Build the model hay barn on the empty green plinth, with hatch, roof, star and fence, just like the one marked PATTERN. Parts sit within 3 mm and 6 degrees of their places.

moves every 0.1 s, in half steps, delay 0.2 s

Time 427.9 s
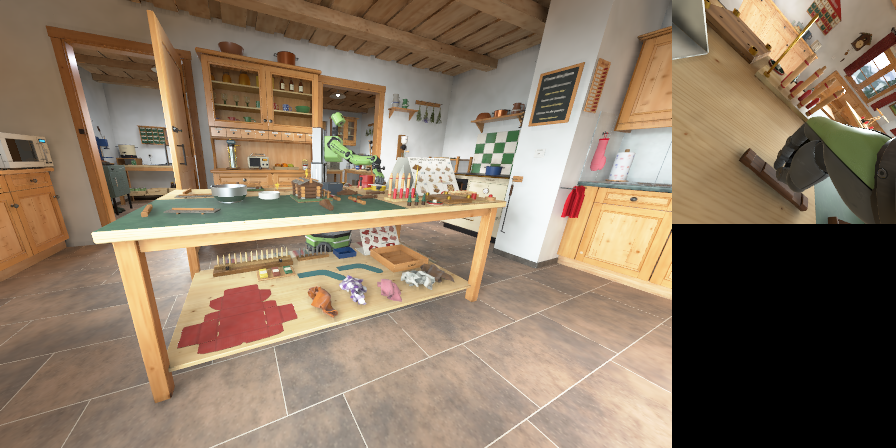C515 R579543656482598490528496404000t516542623i523554624m507553624r489546565e535492739

hold
Rt500502500i500498500m500499500r501497498
Rt501508497i499495499m499496499
Rt501510496i499495498m499495498r500499499
Rt500501499i500503500m500503500r500499499
Rt500483502i501515501m501517502r500498500
Rt499471502i501519501m500525502r501497500
Rt499473502i500522501m500522501r501496500
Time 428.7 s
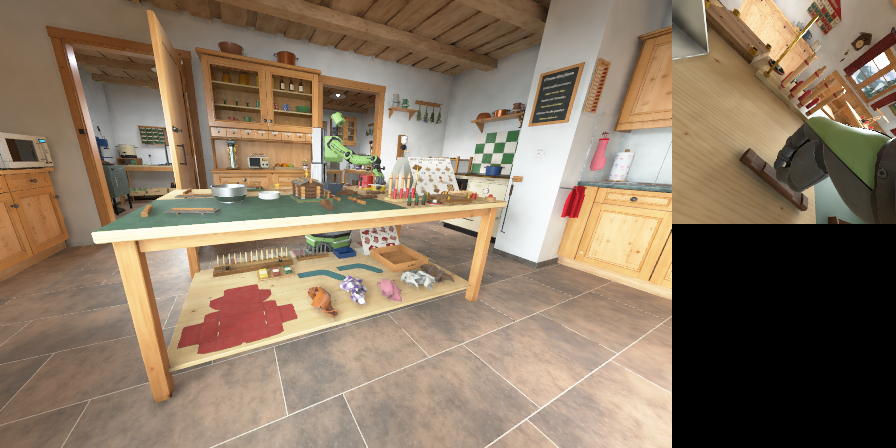C515 R579543656482598490528496404000t516544622i523554624m506552624r489546566e535492739

Rr501496499
Rt500494500r501496498
Rr501496497
Rr501496496
Rr501496495
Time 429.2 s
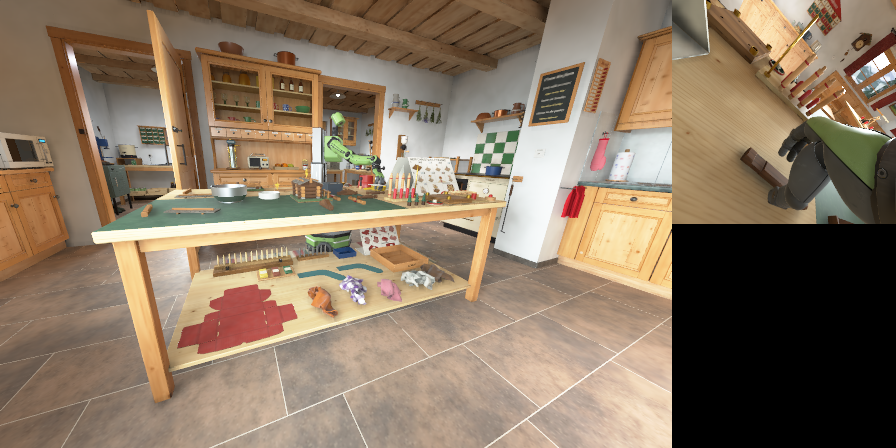C515 R579543657482598490529496404049t515515625i524579626m506579625r490543570e535492739

R503552488
R509528491506504501500r501497494
R512502492502504501500r500497494
R515484491503504499500r500498494
R511466494507504499500
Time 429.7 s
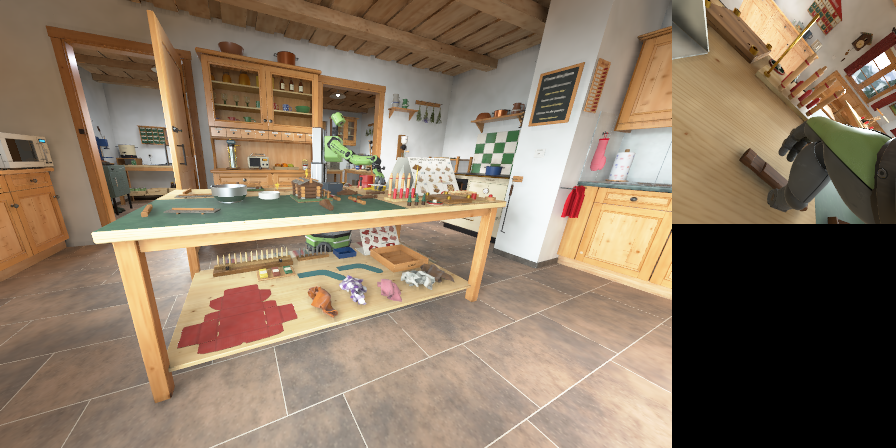C515 R579543657481598491528496404050t515514624i524579626m506579625r490540567e535493739

R505462504r500501501
R504466506504500500500r500502503
R502486501r500502504
R500500496502500501500
hold
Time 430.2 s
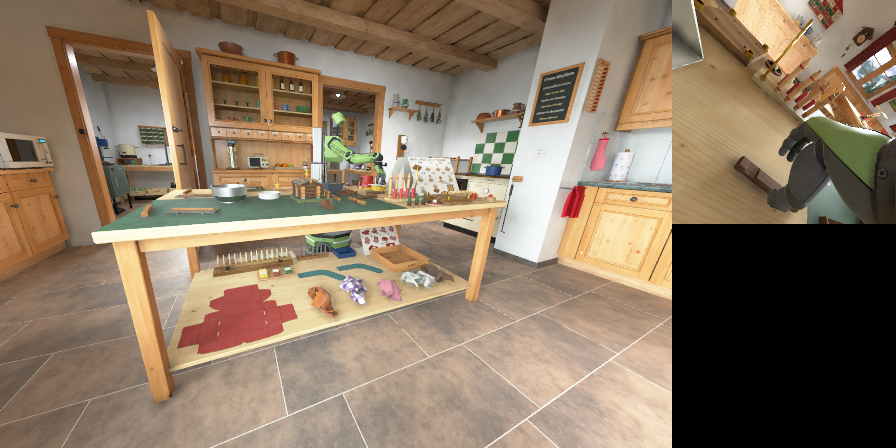C515 R581536656480598494526500404050t515514624i524579626m506579625r490539564e535490738

hold
hold
hold
hold
hold
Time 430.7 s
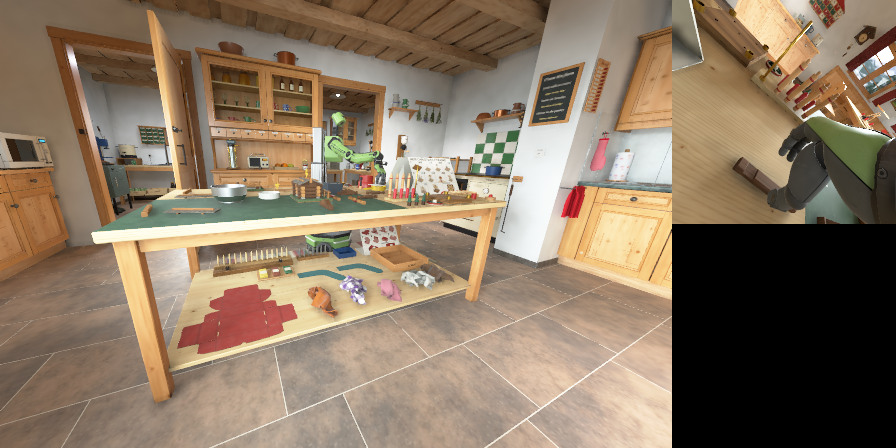C515 R581536656480598494526500403050t515514624i524579626m506579625r490540566e535490738

hold
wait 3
R498514499
R495524498502500501500t500504500i500495500m500496500
R493540497503500499500t500505500m500495500
R495550498t500505500i500494500m500495500
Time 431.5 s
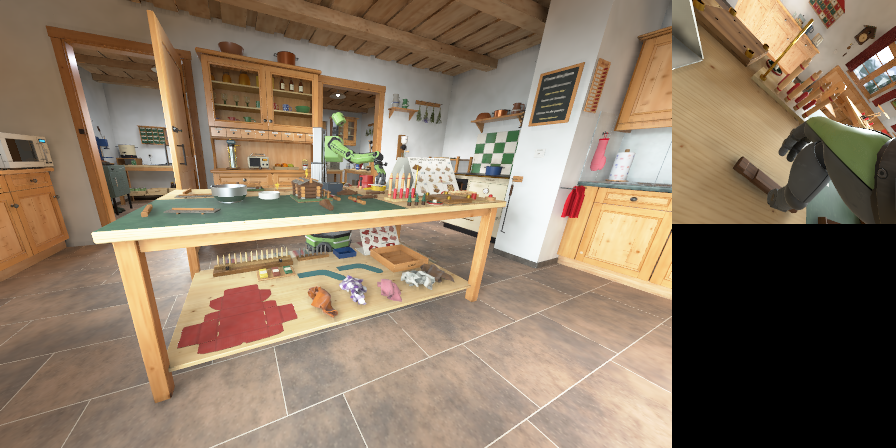C515 R580537656479598495526500403050t515514624i524579626m506579625r490540566e535490738

R496550498501500498500t500505500i500495500m500496500
R498542499501500498500t500501500i500498500m500499500
R497552501503500499500t501506499i500496499m500497499r499501499
R498558499t501511498i500494499m500494499r500500497
Rt501514497i499492498m500492498r500500497
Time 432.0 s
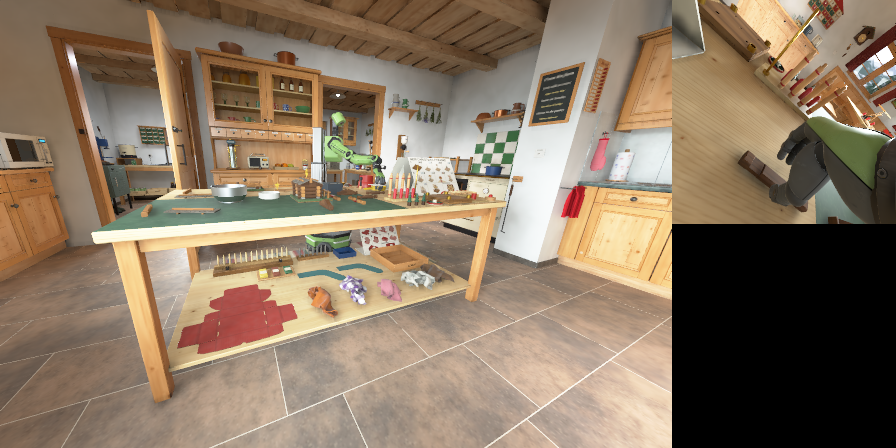C515 R580543655482598493527498404037t515521625i524572626m506573625r491540566e536491738

R499558497511502500500t501513497i499493498m500493498r500500497
Rt500509498i499494499m500494499
Rt500506499i500495500r500500497
Rt500504499m500497500r500500497
Rt500504499i500496499m500496499
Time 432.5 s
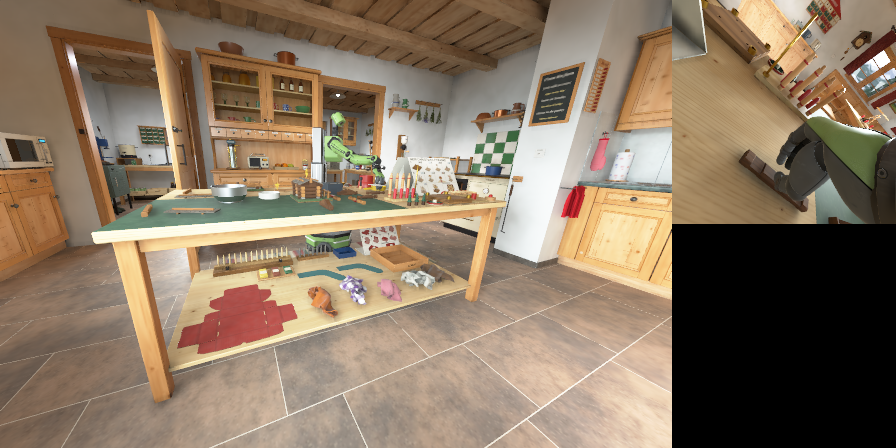C515 R579543656482598491528496404010t516538621i522561624m506563623r490543567e536491739

Rt500504499i500496499m500496499r500500497
Rm500496500r500499496
Rt500502500i500498500r500499496
Rt500502500i500498500m500498500r500499496
Rt500503500i500497500m500498500
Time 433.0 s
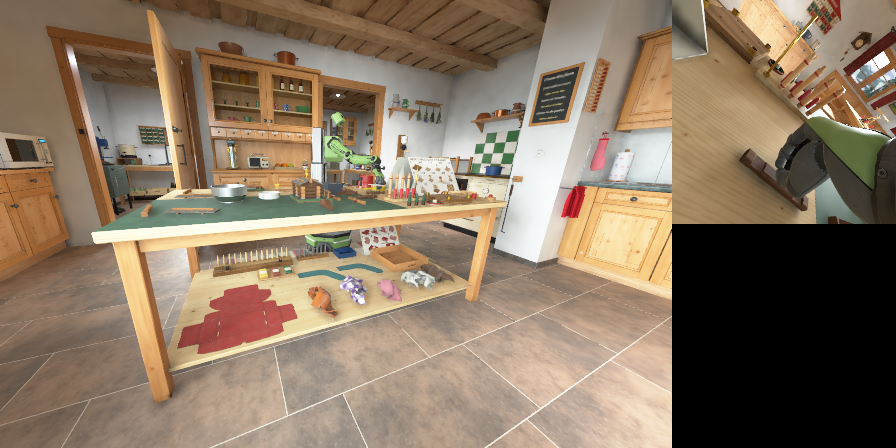C515 R579543656482598490528496404000t516543620i523556623m506557623r489545566e535492739

Rt500503500m500498500r500499496
Rt500504500i500497500m500497500r500499496
Rt500504499i499496499r500499496
Rt500497501i500499500m500500501r500499496
Rt499494502i500500501m500502501r500499496
Rm500502501r501499497
Rt500499501i500499500m500500501r501497498
Rt501507498i499496499m500496499
